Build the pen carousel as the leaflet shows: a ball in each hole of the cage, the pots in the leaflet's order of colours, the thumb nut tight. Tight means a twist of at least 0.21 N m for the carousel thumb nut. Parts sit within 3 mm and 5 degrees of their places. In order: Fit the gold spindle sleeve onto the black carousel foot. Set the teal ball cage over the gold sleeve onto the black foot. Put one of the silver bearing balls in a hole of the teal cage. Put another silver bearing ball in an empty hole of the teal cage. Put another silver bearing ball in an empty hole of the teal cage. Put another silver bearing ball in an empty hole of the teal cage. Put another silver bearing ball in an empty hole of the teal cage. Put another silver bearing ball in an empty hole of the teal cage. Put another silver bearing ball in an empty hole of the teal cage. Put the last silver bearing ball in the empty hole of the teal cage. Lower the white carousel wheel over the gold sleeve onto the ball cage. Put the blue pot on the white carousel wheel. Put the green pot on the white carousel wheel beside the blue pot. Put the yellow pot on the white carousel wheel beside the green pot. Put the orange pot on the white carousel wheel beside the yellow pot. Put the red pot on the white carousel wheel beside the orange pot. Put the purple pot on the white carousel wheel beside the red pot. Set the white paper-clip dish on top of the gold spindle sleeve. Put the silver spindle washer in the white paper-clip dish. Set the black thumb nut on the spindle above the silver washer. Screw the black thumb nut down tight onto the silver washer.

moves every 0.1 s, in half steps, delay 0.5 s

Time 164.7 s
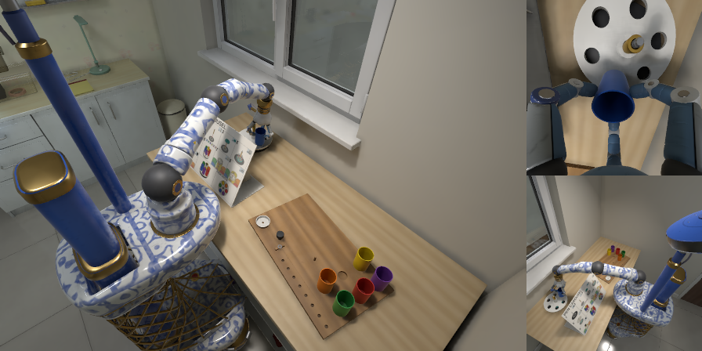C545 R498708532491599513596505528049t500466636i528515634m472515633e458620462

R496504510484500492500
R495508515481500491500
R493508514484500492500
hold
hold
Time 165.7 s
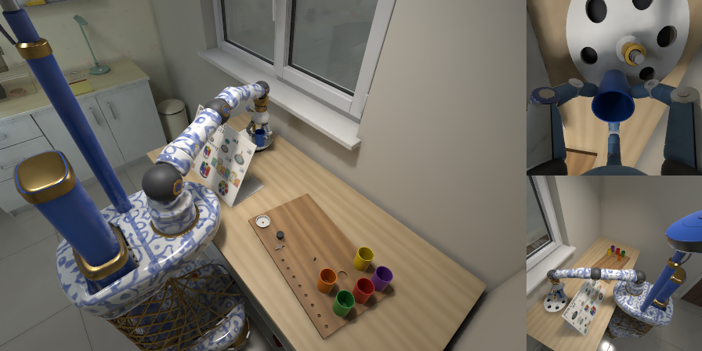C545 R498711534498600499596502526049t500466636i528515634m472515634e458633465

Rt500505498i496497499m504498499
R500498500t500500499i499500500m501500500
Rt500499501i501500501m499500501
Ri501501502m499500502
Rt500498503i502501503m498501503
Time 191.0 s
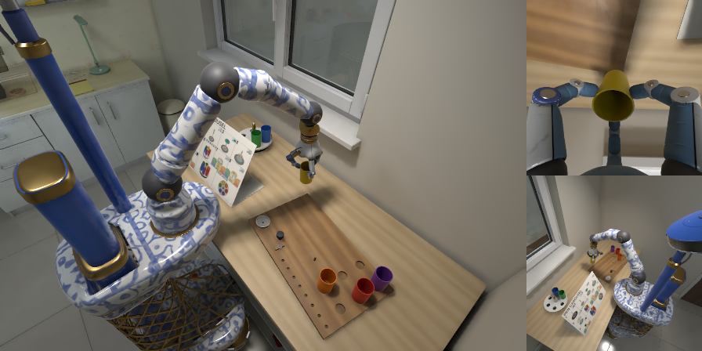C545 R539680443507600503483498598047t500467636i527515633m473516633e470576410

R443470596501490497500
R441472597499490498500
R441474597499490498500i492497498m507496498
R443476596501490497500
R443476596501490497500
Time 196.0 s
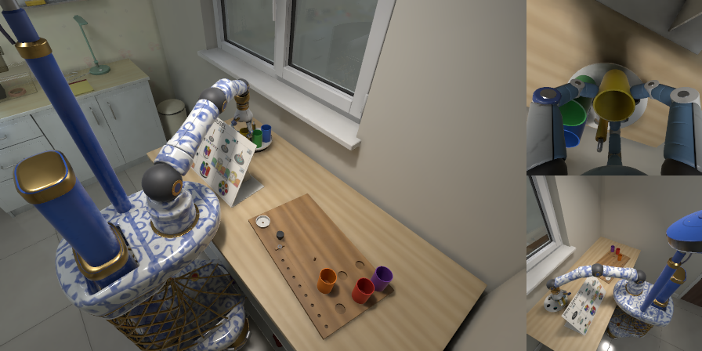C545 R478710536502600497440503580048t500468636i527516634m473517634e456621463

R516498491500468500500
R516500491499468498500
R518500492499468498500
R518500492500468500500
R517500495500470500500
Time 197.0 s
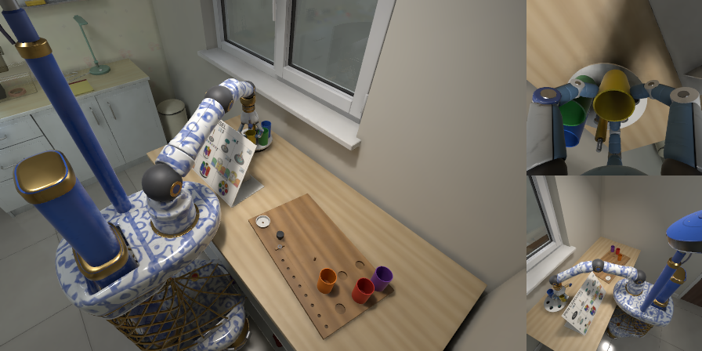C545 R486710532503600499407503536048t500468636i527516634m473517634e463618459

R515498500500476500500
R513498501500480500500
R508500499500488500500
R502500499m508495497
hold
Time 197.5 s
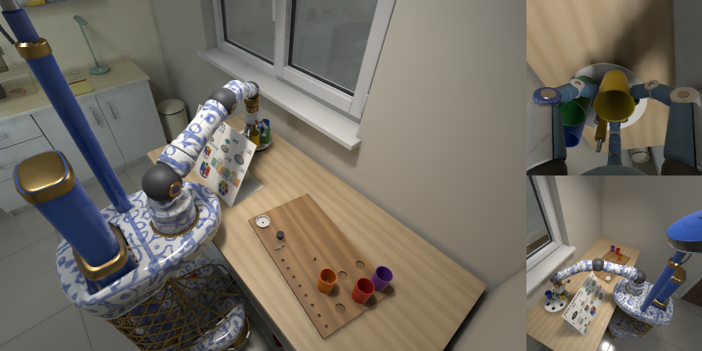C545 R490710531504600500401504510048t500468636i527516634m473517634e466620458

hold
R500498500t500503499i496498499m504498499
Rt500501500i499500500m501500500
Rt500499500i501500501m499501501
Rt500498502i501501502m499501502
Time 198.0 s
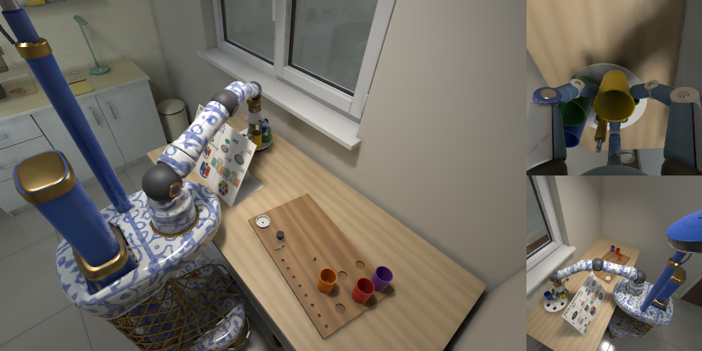C545 R492710531503600500400503500048t500468636i527516634m473517634e467621458

Ri502501503m498501503
Rt500497504i502501504m498501504
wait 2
R500482500t500499499i501500500m499500500
R501466497
R505456485500502500500m499500500
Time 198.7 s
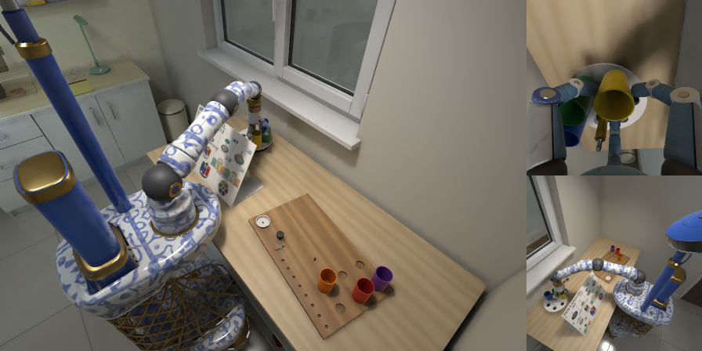C545 R492710531504600500400504500054t500465639i530518638m470519637e467621458

R511456469500508500500t500498502i503501503m497501503
R523462441500514500500t500499502
R532470415501518502500t500499501i502501502
R536480400499518503500
R538486395499518503500
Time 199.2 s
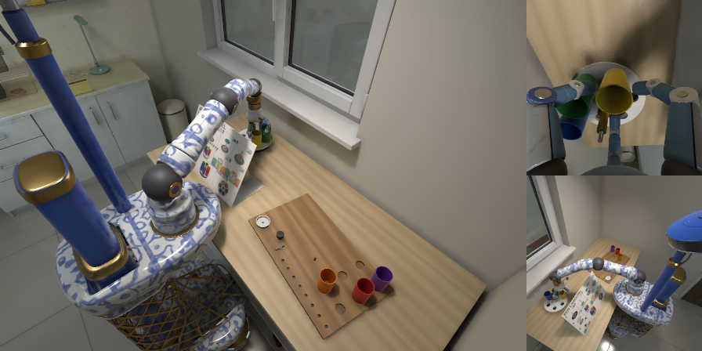C545 R492704530504600500400504500057t500463639i531518639m469519639e467616456

R538492395498518501500t500499500e509440438
R539496392498518501500e505448439
R538498395498518501500
R538500395499518503500
R537500393499518503500
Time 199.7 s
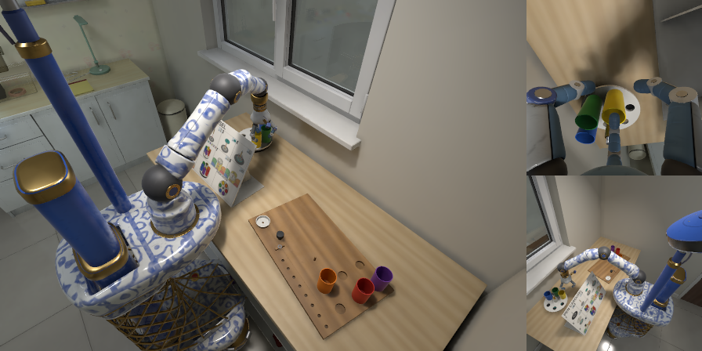C545 R500698509503600501401503515062t500462641i534519641m466520642e472598441

R537502393500516500500
R536504394500516500500
R536504396498516501500
R536504394499516503500
R534502395499516503500
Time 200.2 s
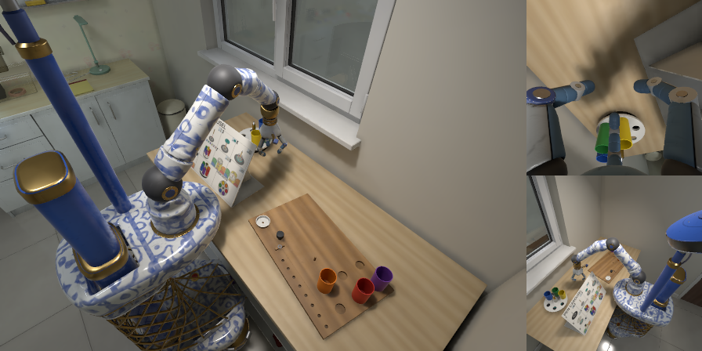C545 R510697481502600500405502532062t500461641i534519641m466520642e474586425

R534502395498516501500
R534504395498516501500
R533506393500516500500
R532504391500516500500
R533504393500516500500
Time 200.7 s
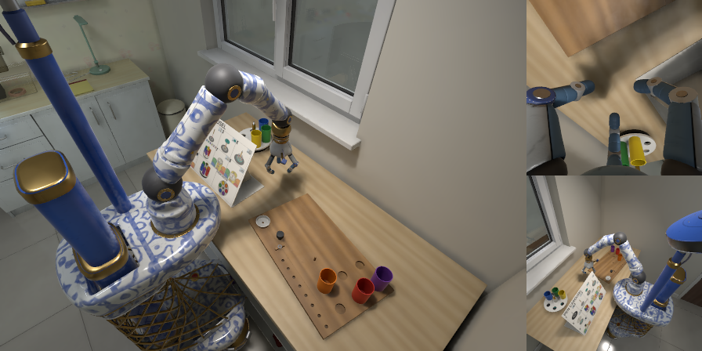C545 R520698452502600501411501546062t500461641i534519641m466520642e475580410

R533504393498516501500
R533506393498516501500
R530506392500516500500
R530506392500516500500
R531506394498516501500
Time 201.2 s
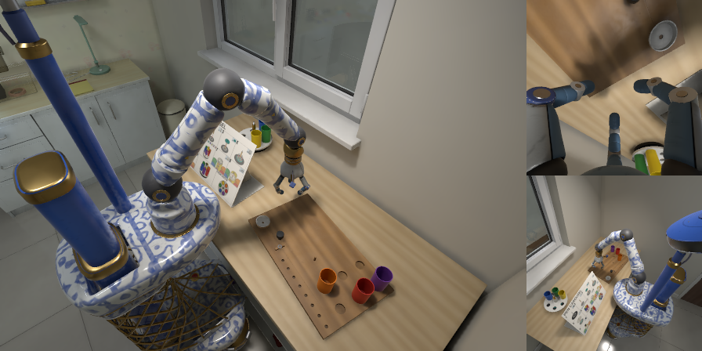C545 R528699424502600501419501558062t500461641i534519641m466520642e477578397

R531506394498518501500
R531506394500518500500
R530506392500516500500
R530508392500516500500
R531508394500518500500
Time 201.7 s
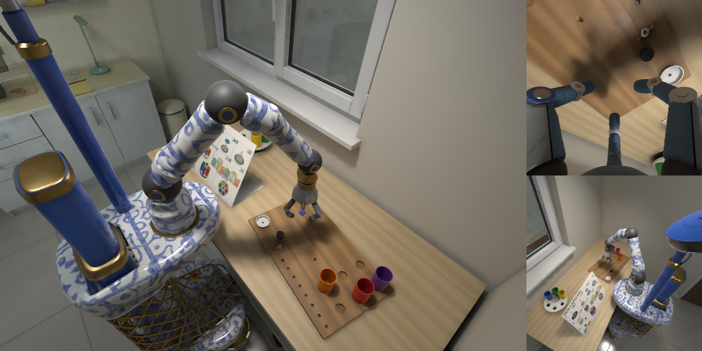C545 R537701395501600500428500570062t500461641i534519641m466520642e480580384

R531510394498518501500
R528514397498518501500
R527516409499518498500
R519520436499512498500
R510522461499506498500
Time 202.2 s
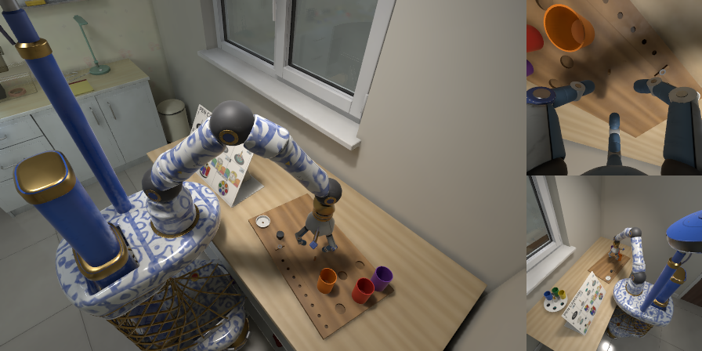C545 R545703367500600501440499580062t500461641i534519641m466520642e484585371

R504516483
hold
hold
hold
hold
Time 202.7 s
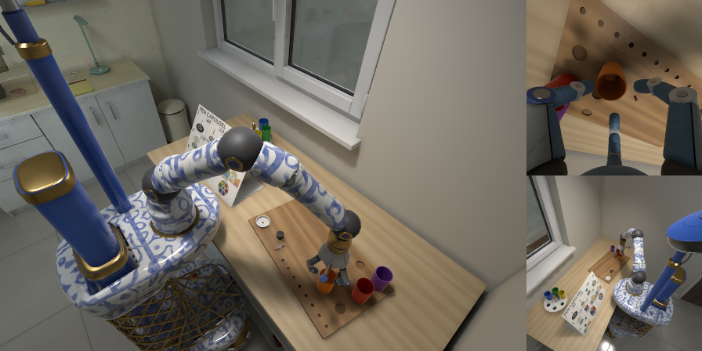C545 R550708347500600501451499587062t500461641i534519641m466520642e488594362

R501516502
R501530502e516516506
R503536501e518520506
R503532501t500502499i498499497m502498497e515518500
R501522502t500505494i496498494m504497494e508512499
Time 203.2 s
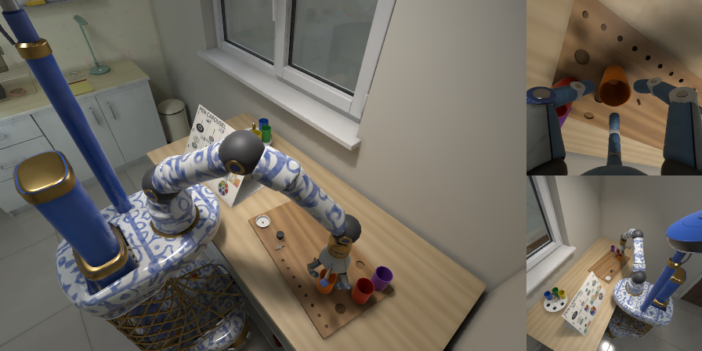C545 R551708346500600500451500587062t500461641i534519641m466520642e489594361

R499510503i496498494e504506498
Ri496498494m504498494
Ri496498496m504498496
Rt500501499i499500500m501500500
Rt500501501i498499500m502499500
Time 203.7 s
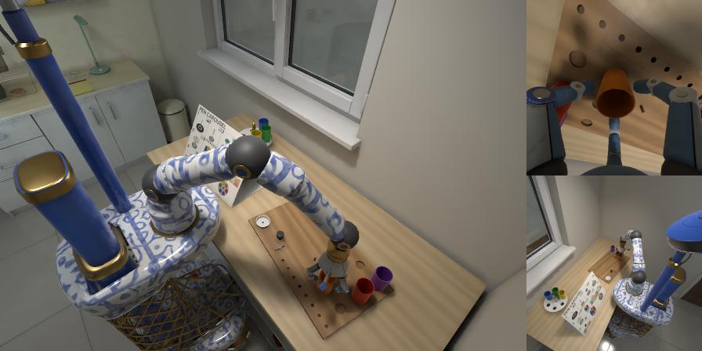C545 R551716346500600500451500587057t500463639i532518639m468518639e492599362

Rt500501503i495497499m505497499
Rt500504502i491495496m509495496
Rt500506500i490495496m510495496
Ri491496496m509496496
Ri492496497
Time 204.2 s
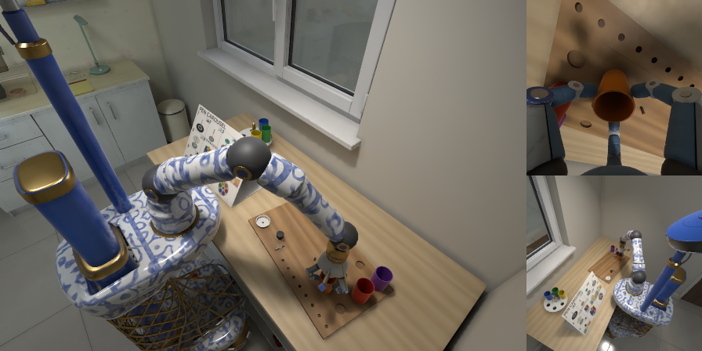C545 R551717347500600500451500587052t500466635i529517634m470517635e492599362

Rm508497497
Rt500506498
hold
R498498501
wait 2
R500500500
R500490500
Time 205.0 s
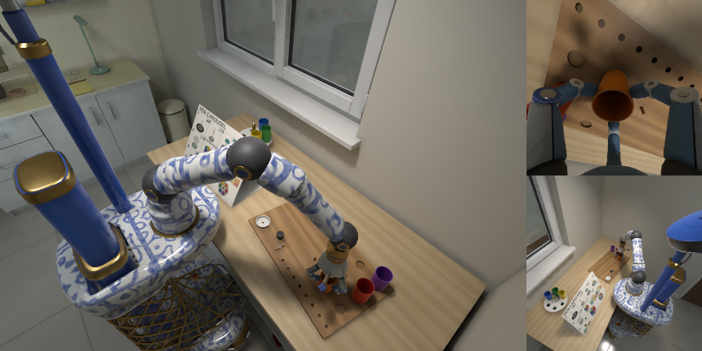C545 R551717347500600500451500587049t500466638i528515634m472515634e492599362

R500474500
R498460505
R494452516
R488448540
R481448569
R474452589502500499500
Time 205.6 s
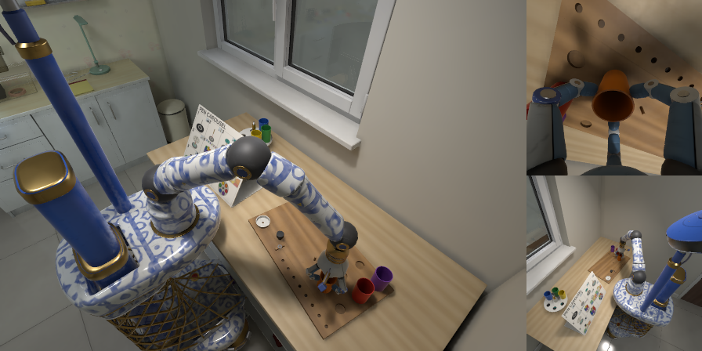C545 R551715347500600500451500587049t500466638i528515634m472515634e491597362

R471454597
R470456599502500499500
R471456601502498499500i493496498m507496498
R471456601502498499500
R471456601502500499500
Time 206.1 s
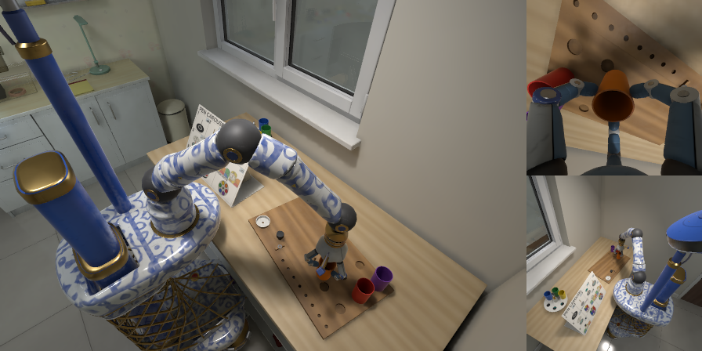C545 R548702357501600500451500587049t500467638i528516634m472515634e484586370

R469458602502500499500
R468458600502500499500
R470458599
R469458602502500499500
R469460602
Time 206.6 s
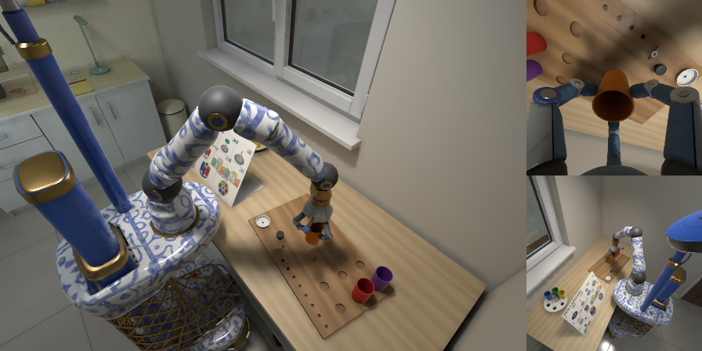C545 R540691384503600501451501587049t500467638i528516634m472515635e474575382

R467462601502498499500
R467462601502498499500
R465462604501500497500
R465464602
R465466602504500498500
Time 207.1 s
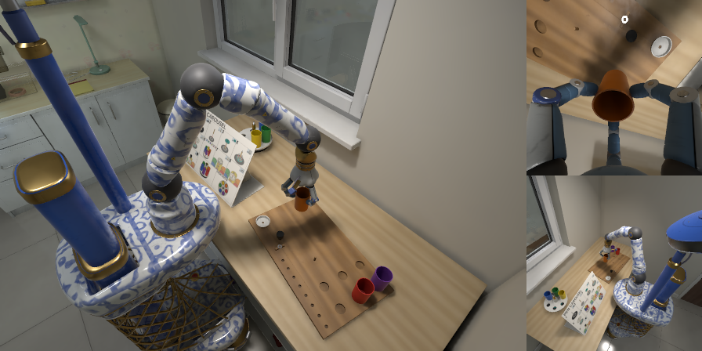C545 R532680410505600502451501587049t500466638i528516634m472515635e464569392

R463468602
R462468601
R462470601502498499500t500507497i494495498m507497498
R462472601501498497500
R460474601501500497500
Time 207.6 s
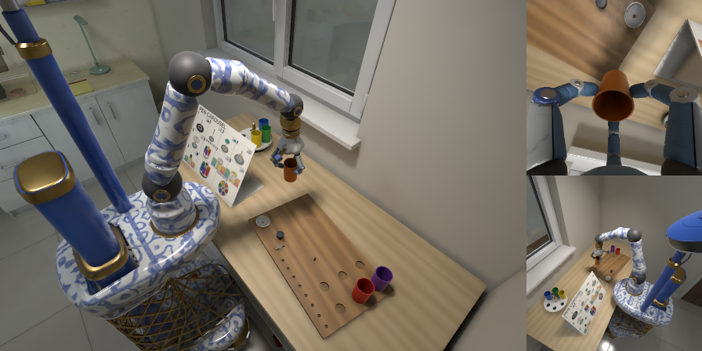C545 R523670438507600502451501587049t500467638i528516634m472515635e458567399

R458476602
R458478602504500498500
R458480602
R456484601503500497500
R456486601
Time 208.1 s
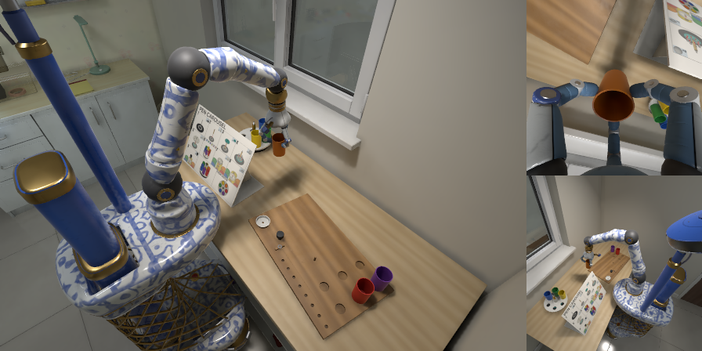C545 R513662465508600503450501587049t500467638i528515635m472516635e457569408

R454490602
R451496601504498498500
R448506598
R444514595503500497500
R443528591503500497500
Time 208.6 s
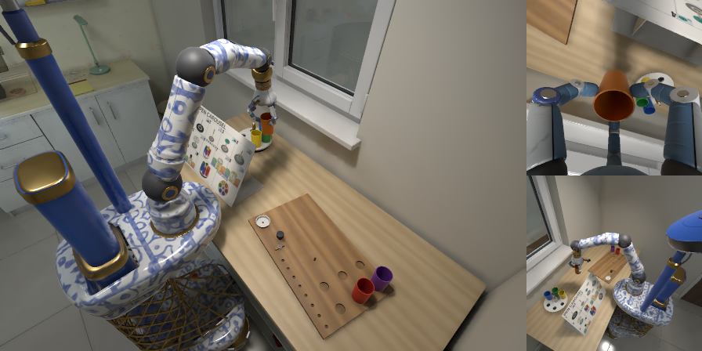C545 R502657492510599504450501587049t500467638i528515635m472516635e458574421

R439544582503500497500
R442562568
R448580552504500498500
R461594536504500498500i492496498
R471604523
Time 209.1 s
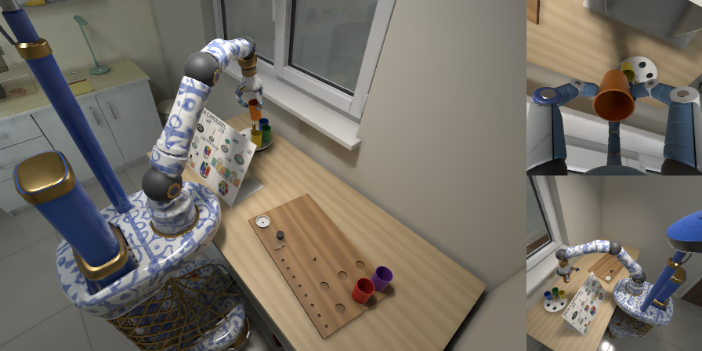C545 R489658518512599505450502587049t500467638i528515635m472516635e456585439

R480604515
R488604507502498499500
R494588502
R498564501
R500536500
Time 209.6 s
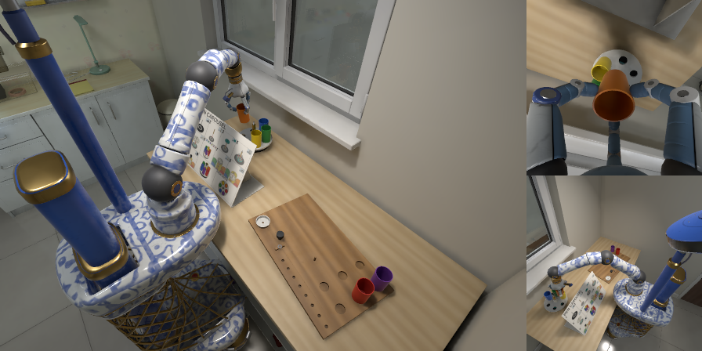C545 R475678533514599506450501587049t500467638i528516635m472516635e453597452

hold
hold
hold
hold
R505510502501500502500
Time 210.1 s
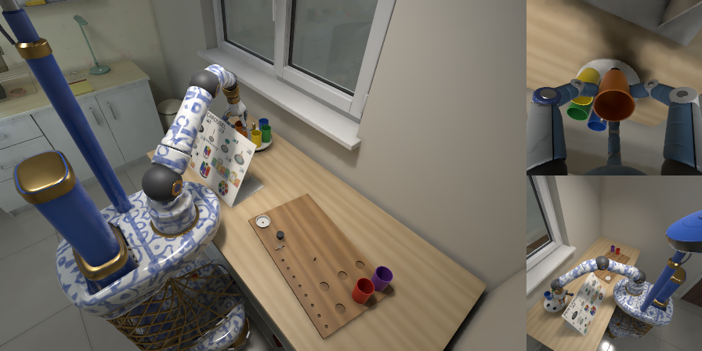C545 R473700535514599507449501586049t500467638i528516635m472516635e453604457

R509522505502500504500
R512528508502500504500
R511526506502500504500
R506520504
R502514499
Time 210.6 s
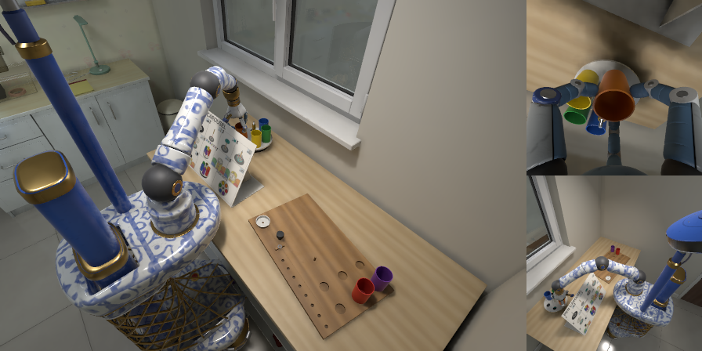C545 R473702535514599507449501586049t500467638i528516635m472516635e453605457

R497508499502500499500
R497506497
R494504496501500502500
R497504497497500503500
R503504503492500508500
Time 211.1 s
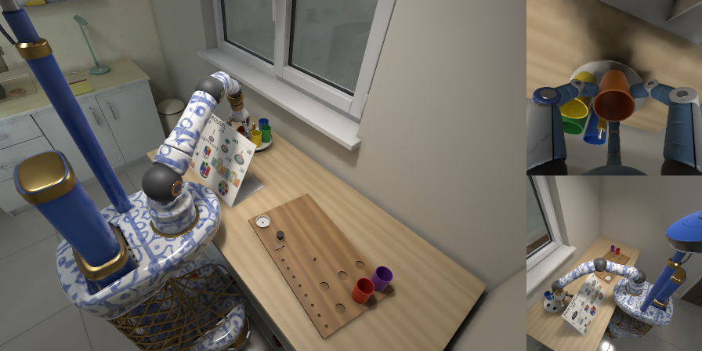C545 R475708536511599508449499586049t500467638i528516635m472516635e456610459

R509506507488500514500
R515506509487500516500
R515506509488500514500
R509504505493500509500
hold
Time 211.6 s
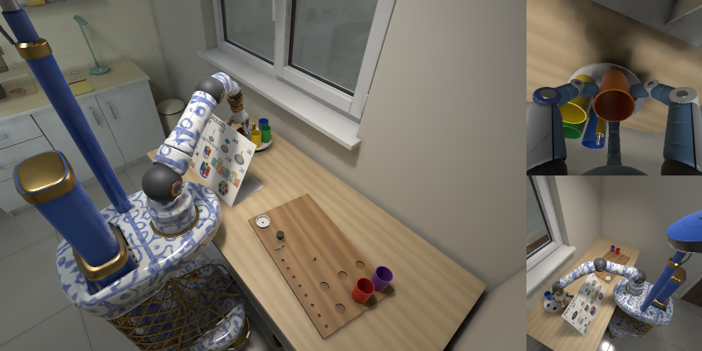C545 R474709536509599506450499586049t500467638i528516635m472516635e456612459

hold
hold
R503500497500490500500i493495497
R506498493500482500500
R509498490500478500500
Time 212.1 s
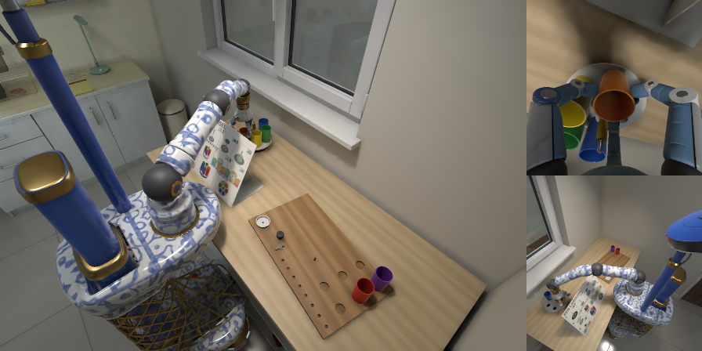C545 R477711537499600498450501586049t500467637i528516635m472516635e459624462

R511500489500476500500
R512500488500474500500
R513498490500472500500
R514498492500470500500
R516500491499470498500
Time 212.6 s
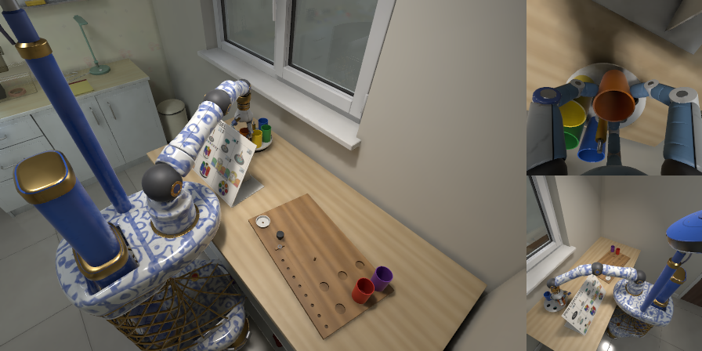C545 R477711536499600498441501580049t500467638i528516635m472516635e460622462

R516500491499472498500
R516498491500472500500
R517498493500470500500
R517500493500472500500
R515500494500474500500
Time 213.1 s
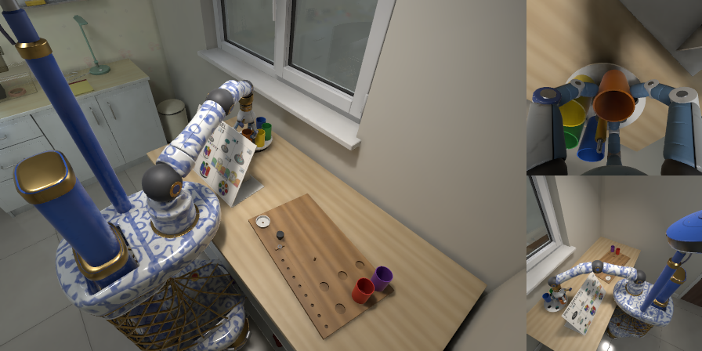C545 R481711533500600498422501562049t500467638i528516635m472516635e463621460

R514500496500474500500
R514500496500476500500
R512498497500480500500
R508498499500488500500
hold
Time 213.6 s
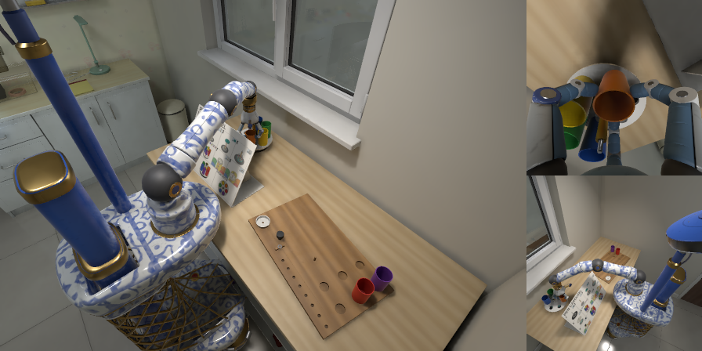C545 R485711532500600498408501540049t500467638i528516635m472516635e466621458

hold
hold
Rt500504497i496497498m504498499
Rt500500501i499500500m501500500
Rt500499501i501500501m499500501
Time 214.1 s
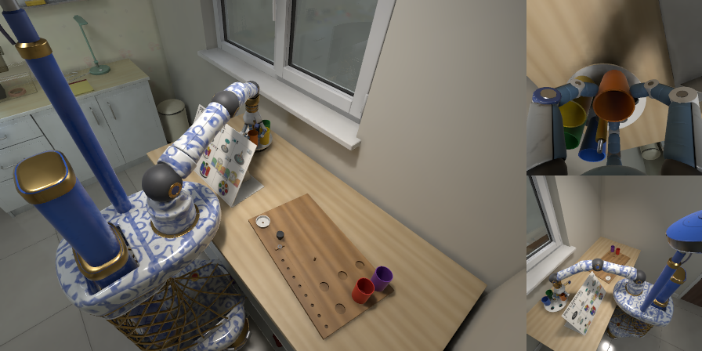C545 R488710531500600498403501526049t500467638i528516635m472516635e467622458

Rt500499502i501501503m499501503
Rt500498503i502501504m498501504
Ri502501504m498501504
Ri501500502
Rt500498501i501501501m499501501
R500496500t500498500i501501500m499501500
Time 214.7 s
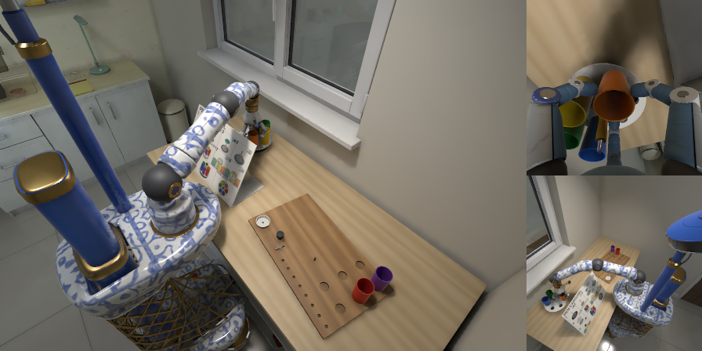C545 R488710531500600498403501526052t500466639i529517637m470517636e467622458

R500482500t500498499i502501500m499501500
R499468498
R503462492500502500500
R512464482500508500500
R526468459500518500500
R540472435500526500500t500499501i501501501m498501501
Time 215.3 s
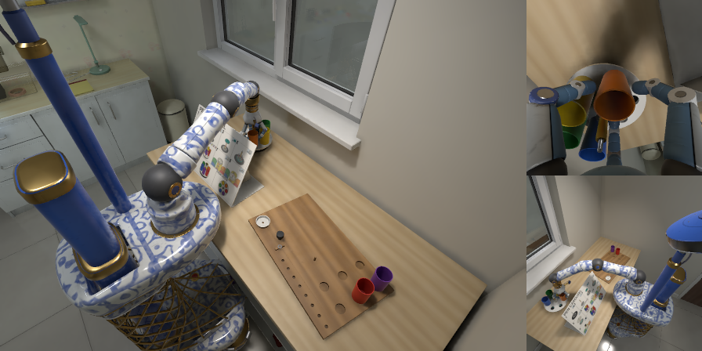C545 R488709531500600498404501526058t500463641i532519640m468519640e467621458

R549476416500528500500
R554482408500530500500t500499501
R557488402500530500500
R555492403500530500500
R554494401498530501500
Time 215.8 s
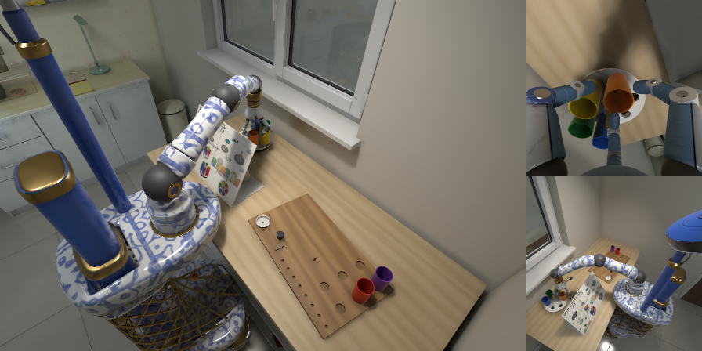C545 R493700523500600499407501537060t500462641i533519640m467519640e470610451

R555496399498528501500
R553498399498526501500
R552498398500528500500
R549500401500528500500
R549500399498526501500
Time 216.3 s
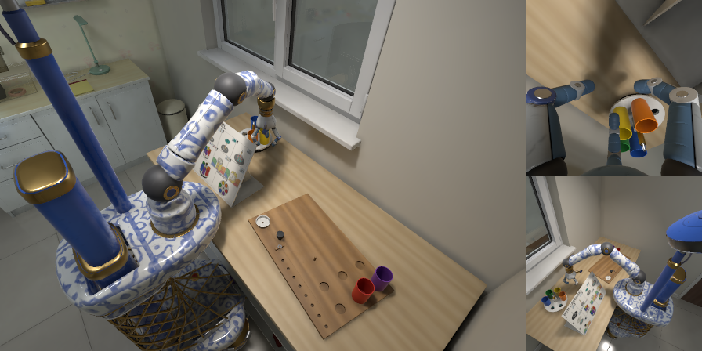C545 R507697498501600499421501561063t500461642i534520641m466520641e476595434

R550502397498526501500
R548502397500528500500
R546502398500528500500
R546502398498526501500
R546502398498526501500
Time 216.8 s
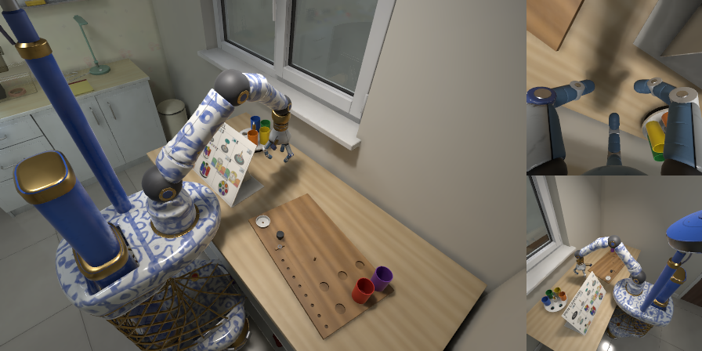C545 R521697471500600499439501579063t500461642i534520641m466520641e479587419

R545502396500526500500
R545502396500526500500
R543502397500526500500
R545502396499528498500
R545502394499528498500
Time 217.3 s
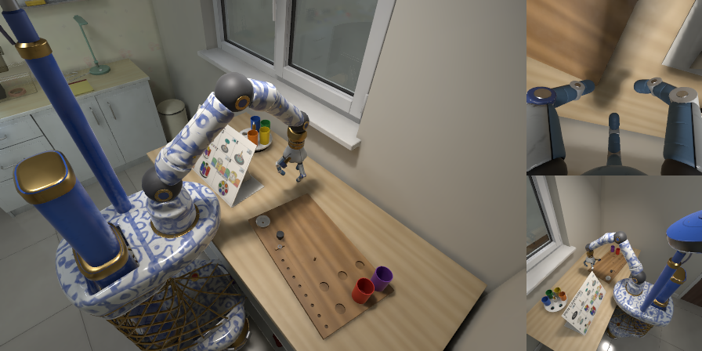C545 R533698444500600499461501592063t500461642i534520641m466520641e482584406

R543504395498526501500
R543504395500526500500
R543504395500528500500
R541504396500528500500
R542504398499528498500
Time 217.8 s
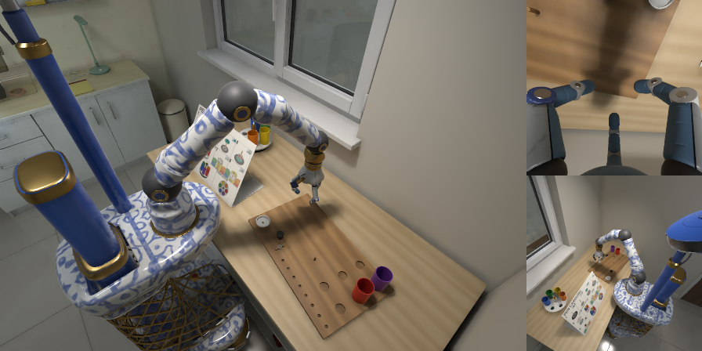C545 R545698416500600500485500599063t500461642i534520641m466520641e485584394

R543504397499528498500
R543506397500528500500
R543508395500528500500
R543508397499528498500
R543508397499528498500
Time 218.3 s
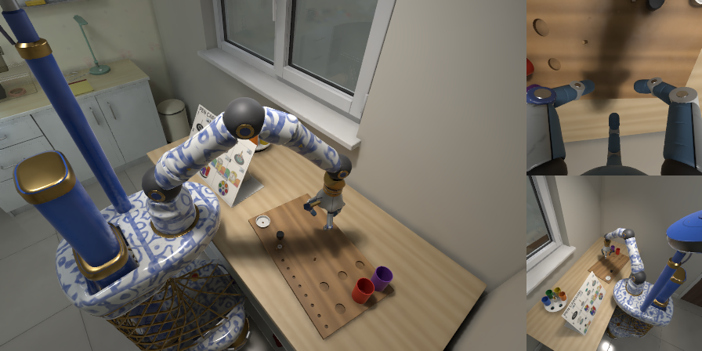C545 R556700388500600500510500600063t500461642i534520641m466520641e490589383

R546512398499530498500
R547514400499532498500
R542518413499530498500
R535522429499526498500
R525526451499516498500
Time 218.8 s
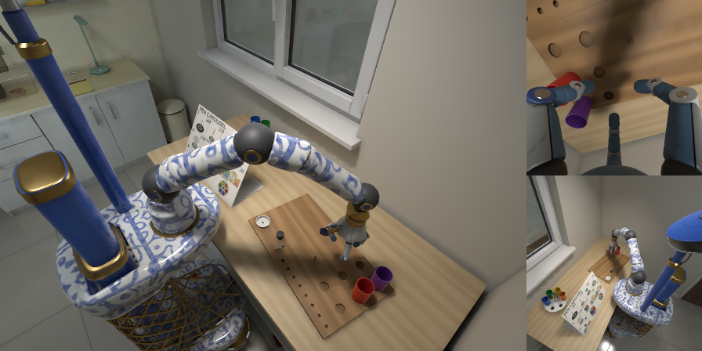C545 R568702361500600500535500594063t500461642i534520641m466520641e496601372

R514524472
R506514489499502498500
hold
hold
R500500500
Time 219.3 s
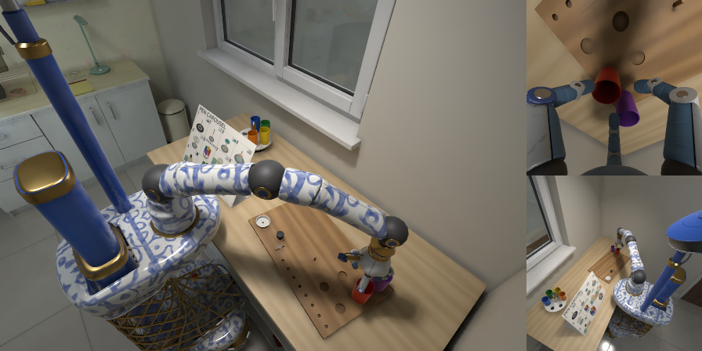C545 R578707340500600500556500583063t500461642i534520641m466520641e503621363

R500502500
R500514500500502500500
R498528501500506500500
R498536501500506500500
R498532501500506500500t500502498i498498497m503499497
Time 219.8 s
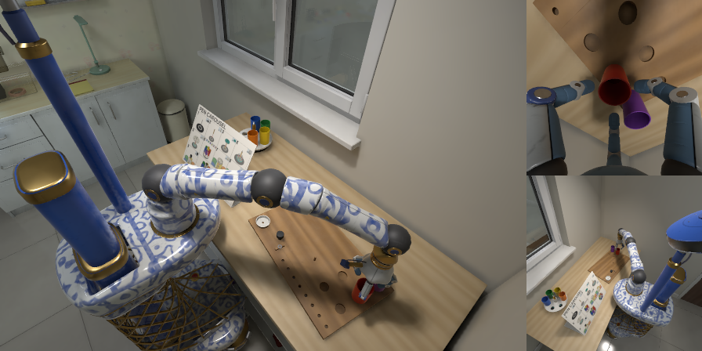C545 R579709338500600500557500582063t500461642i534520641m466520641e504623362

R500520500t500506493i496497494m505497494
R501510502500502500500i496498494
Rt500503496i496498494m504498494
Ri496498496m504498496
Rt500500499i499500500m499500500
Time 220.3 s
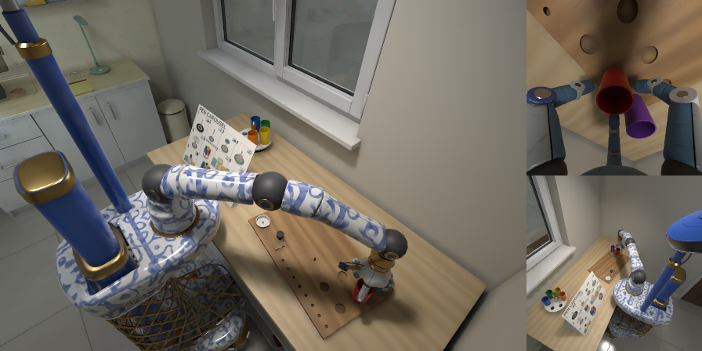C545 R578715338500600500560500580062t500461641i534519641m466519641e504626362

Rt500501499m499501501
Rt500501503i496498499m504498499
Rt500503503i492495496m508496496
Rt500505501i490494495m511494495
Rt500506499i491496496m509495496
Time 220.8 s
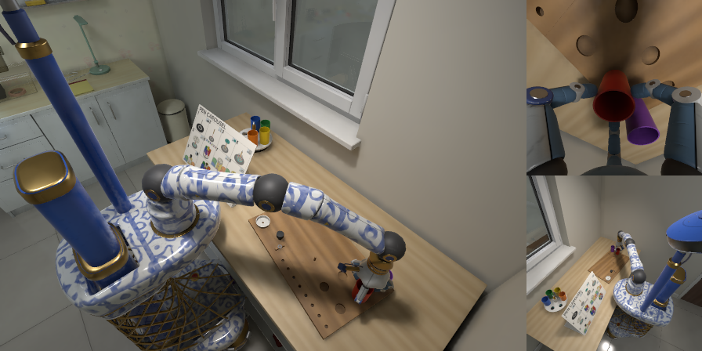C545 R578717339500600500561500579051t500466635i529516634m471516634e505627362

R500496500t500506498
R500482500
R499466503m508496497
R494456511500498500500i492497497
R485454526500494500500
